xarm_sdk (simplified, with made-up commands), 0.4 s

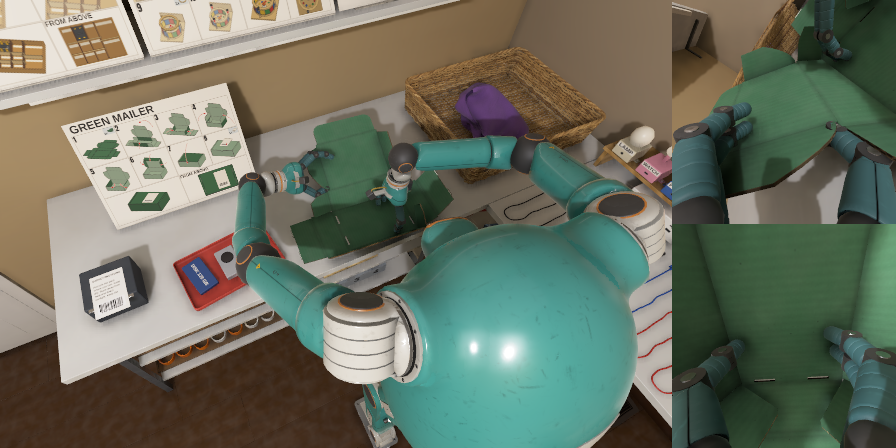R 429 -55 18, 0 1 -100, 100 -3 0, 92, tips 0 -53 145, 12 51 146, -12 61 146. L 591 72 82, 11 -96 -26, -62 14 -77, 70, tips 0 44 145, 12 -44 147, -12 -44 146. Base. Camera -119 346 936, 52 -22 -83, -37 -93 2
right.set_servo_cartesian([428.5, -55.5, 18.3, 179.7, -0.7, 88.5])
right.set_gripper_position(618)
right.move_thumb(0.0, -53.1, 145.2)
right.move_index(11.5, 51.0, 146.0)
right.move_middle(-11.5, 60.5, 146.4)
left.set_servo_cartesian([591.5, 71.7, 81.9, -108.5, -35.4, -162.6])
left.set_gripper_position(475)
left.move_thumb(0.0, 43.9, 145.4)
left.move_index(11.5, -43.5, 146.7)
left.move_middle(-11.5, -43.6, 146.3)
base.move(0.0, 0.0, 0.0)

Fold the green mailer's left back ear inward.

right.set_servo_cartesian([424.9, -56.9, 2.6, 180.4, -0.6, 88.7])
right.set_gripper_position(637)
right.move_thumb(0.0, -55.1, 145.2)
right.move_index(11.5, 54.0, 147.0)
right.move_middle(-11.5, 59.5, 146.4)
left.set_servo_cartesian([595.0, 70.2, 76.0, -112.6, -43.9, -158.6])
left.set_gripper_position(491)
left.move_thumb(0.0, 45.9, 145.4)
left.move_index(11.5, -44.0, 146.8)
left.move_middle(-11.5, -44.4, 146.3)
